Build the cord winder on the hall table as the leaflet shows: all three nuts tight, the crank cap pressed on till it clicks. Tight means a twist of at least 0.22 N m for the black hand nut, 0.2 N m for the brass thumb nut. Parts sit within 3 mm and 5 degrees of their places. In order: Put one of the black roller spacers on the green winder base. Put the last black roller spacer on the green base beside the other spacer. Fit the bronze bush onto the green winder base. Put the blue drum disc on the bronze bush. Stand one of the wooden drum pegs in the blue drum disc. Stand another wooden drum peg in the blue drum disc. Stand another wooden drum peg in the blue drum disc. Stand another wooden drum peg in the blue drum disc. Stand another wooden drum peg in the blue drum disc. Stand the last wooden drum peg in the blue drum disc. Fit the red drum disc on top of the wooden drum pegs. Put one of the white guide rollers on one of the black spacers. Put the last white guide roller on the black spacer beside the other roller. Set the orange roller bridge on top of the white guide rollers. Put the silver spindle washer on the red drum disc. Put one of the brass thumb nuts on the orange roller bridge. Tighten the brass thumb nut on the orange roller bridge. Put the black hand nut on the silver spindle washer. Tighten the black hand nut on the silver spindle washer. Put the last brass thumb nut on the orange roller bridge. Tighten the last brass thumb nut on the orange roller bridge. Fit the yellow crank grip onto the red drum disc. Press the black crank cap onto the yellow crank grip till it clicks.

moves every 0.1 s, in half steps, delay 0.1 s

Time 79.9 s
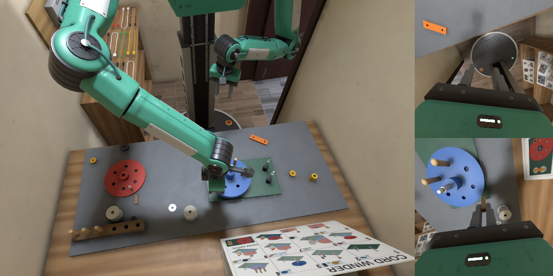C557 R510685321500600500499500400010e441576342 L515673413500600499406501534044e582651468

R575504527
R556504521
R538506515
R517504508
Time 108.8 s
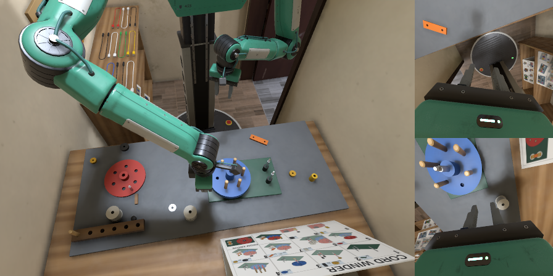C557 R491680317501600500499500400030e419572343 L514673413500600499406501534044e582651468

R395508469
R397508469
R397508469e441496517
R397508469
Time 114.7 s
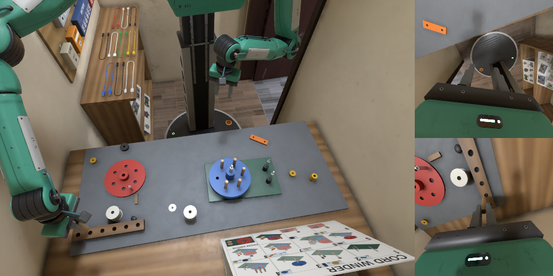C557 R404687290500600500499500400010e379574360 L514673413501600499406501534044e583651468

R601490545
R603492545
R603496545
R603496545e533492478
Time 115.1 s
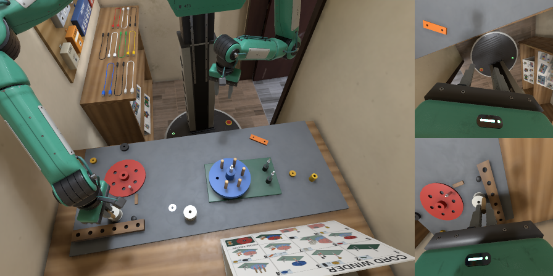C557 R425686300500600500499500400010e382572357 L514673413501600499406501534044e583651468

R603496545e539494475
R603496545e541498475
R601496545e545504475
R601496545e549506476
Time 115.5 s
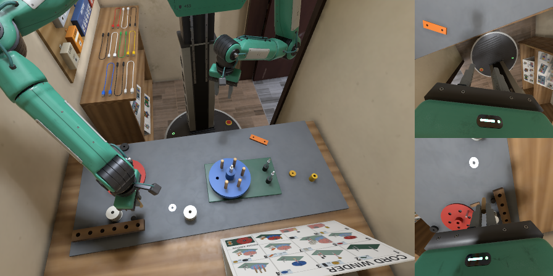C557 R447685309500600500499500400010e390570352 L514673413501600499406501534044e582651468

R601498545e553508476
R603500547e560510475
R603496545e561510477
R603496545e567510478
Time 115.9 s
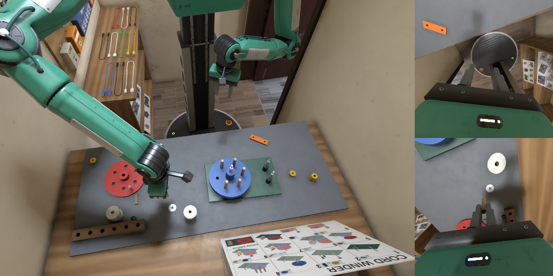C557 R468685318500600500499500400010e402572347 L514673413501600499406501534044e582651468

R603496545e571512481
R601498545e575516483
R601498545e576516485
R598498542e576516489
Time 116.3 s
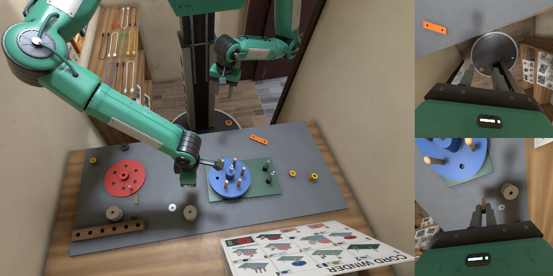C557 R489685327500600500499500400010e417574344 L514673413501600499406501534044e582651468

R590498539e571516493
R576502534e565516496
R557506527
R540506519
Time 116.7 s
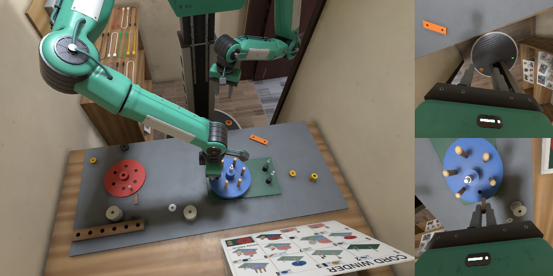C557 R506686334500600500499500400010e430577342 L515673413500600499406501534044e582651468

R519504510
hold
R500498502
hold
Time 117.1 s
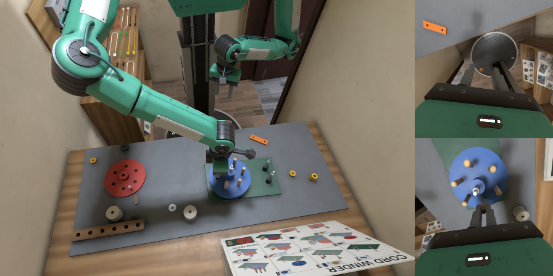C557 R508687335500600500499500400010e433578343 L514673413500600499406501534044e582651468

hold
hold
R500500502
R498500500
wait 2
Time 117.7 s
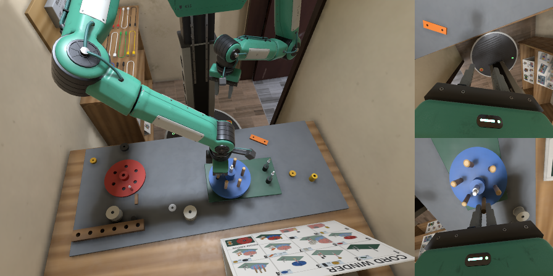C557 R508687334500600500499500400010e433579343 L514673413500600499406501534044e582651468

hold
R500500502
R498504504
R498508504502500498500
R498508502
R500510502
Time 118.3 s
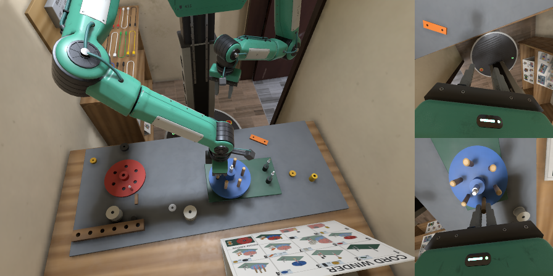C557 R508688335500600501499501400010e432580343 L515673413500600499406501534044e582651468

R500510502
R500510502
R500512502
R500510502
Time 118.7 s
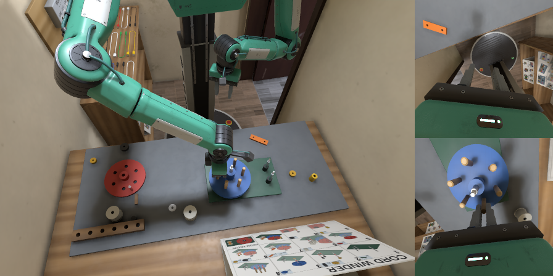C557 R507691334500600501499501400010e433582343 L514673413500600499406501534044e582651468

R500508502500500500511
R500504502
hold
hold
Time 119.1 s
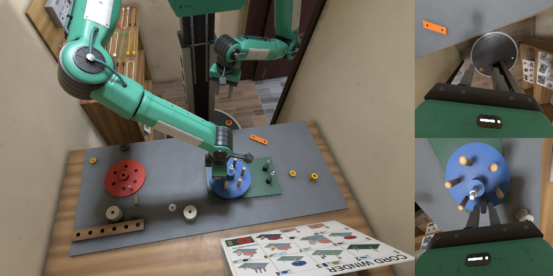C557 R508692335500600501499501400021e433583344 L514673413500600499406501534044e582651468

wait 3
Re485530510
Re467558522
R498500504e464572530
Re468572532
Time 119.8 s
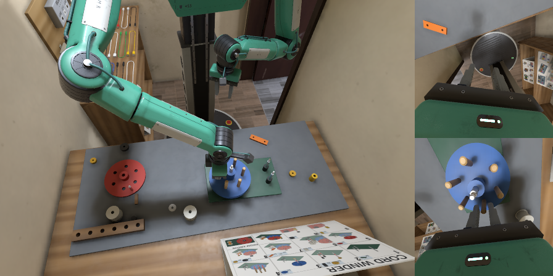C557 R508692334500600501499501400021e428592347 L515673413500600499406501534044e582651468

R500500504e473572537
Re479570540
Re485570542
Re490570545
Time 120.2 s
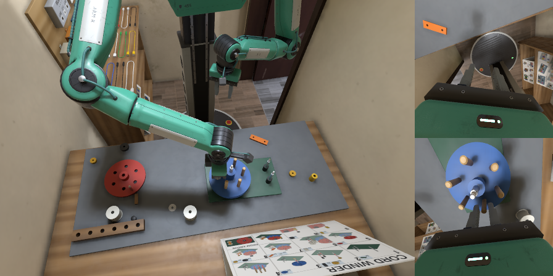C557 R508692335501600501499501400021e422607356 L514673413500600499406501534044e582651468

R500500502e494566548
Re500566550
Re506564551
R501500504e511560554
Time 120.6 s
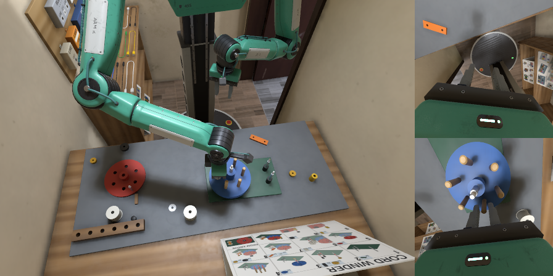C557 R507692334501600501499501400021e421620366 L514673413500600499406501534044e582651468

Re517558555
Re521554555
Re517538538
hold
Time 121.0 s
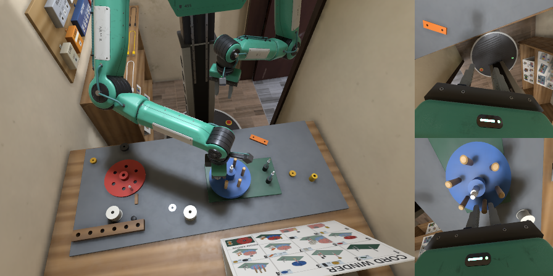C557 R508692335501600501499501400021e424631377 L514673413500600499406501534044e582651468

R500498502
hold
hold
R500480502
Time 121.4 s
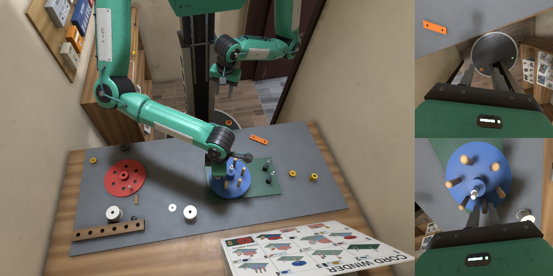C557 R507693335501600501499501400021e424631377 L514673413500600499406501534044e582651468

R498460502
R490452501500504500500
R477456503500510502500
R457476503500518502500
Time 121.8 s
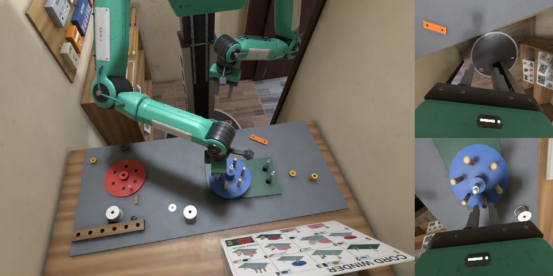C557 R506685335501600501497501400021e421629376 L515673413500600499406501534044e582651468

R441494505500524500531e453506522
R421508504500532500500e440510533
R411512505500536500500e431506536
R407512505500538500500e429502538
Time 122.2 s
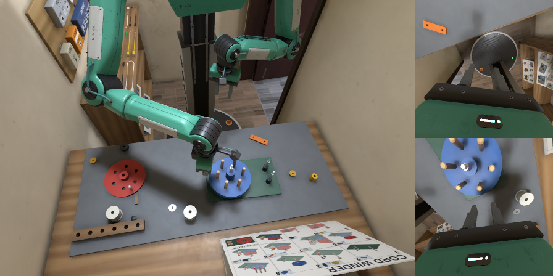C557 R492684335500600500477500403052e409631382 L514673413500600499406501534044e582651468

R405512506500540500500
R405514506500538500500
R405514506500538502500
R405512504498540502500
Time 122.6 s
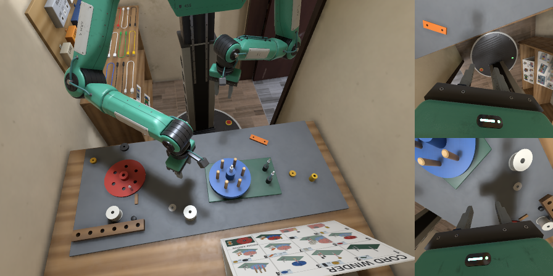C557 R472687336501600500451501413052e393630390 L514673413500600499406501534044e582651468

R407512505498540500500
R407512505500538500500e444490543
R405512506500538500500
R406512507500538502500
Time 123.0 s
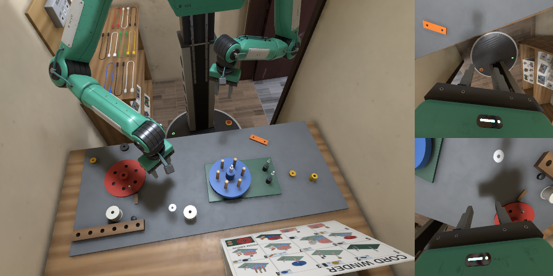C557 R452690337501600500428500431052e380627400 L514673413501600499406501534044e582651468

R405512506500540502500
R407514505500540500500
R409512505500538500500
R417510506500534502500
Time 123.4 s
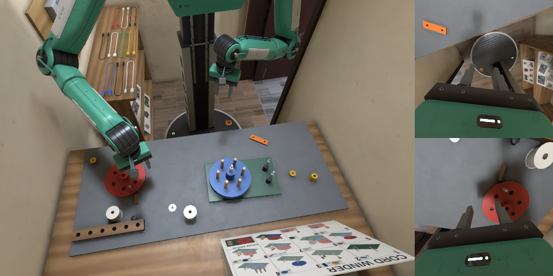C557 R432694337501600499411501455052e370622408 L514673413500600499406501534044e582651468

R429508505500530502500
R447506504500522502500
R461504503500516500500
R481502504500508500500e497500512
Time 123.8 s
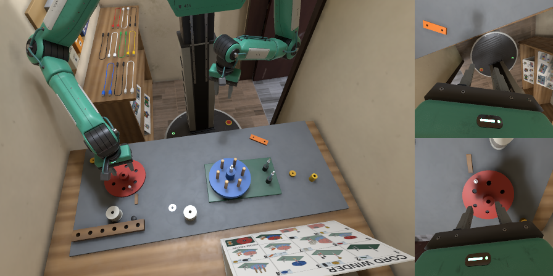C557 R418696338500600500404500473052e364618412 L514673413501600499406501534044e582651468

hold
hold
hold
hold
